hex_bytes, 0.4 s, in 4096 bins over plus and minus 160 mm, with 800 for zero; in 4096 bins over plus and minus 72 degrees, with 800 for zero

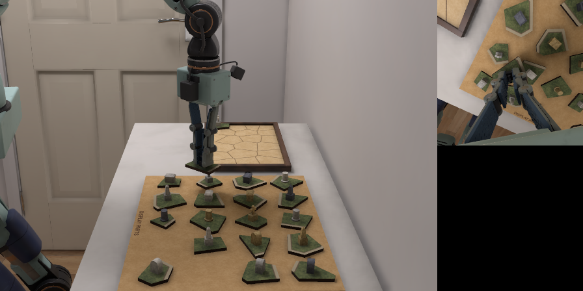R -29 459 1142, -1 100 -1, 74 0 -67, 11. Base. Camera 553, 0 36 93, 100 -1 0

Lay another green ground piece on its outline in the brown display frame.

D035DF8018007FA50AF01800800800
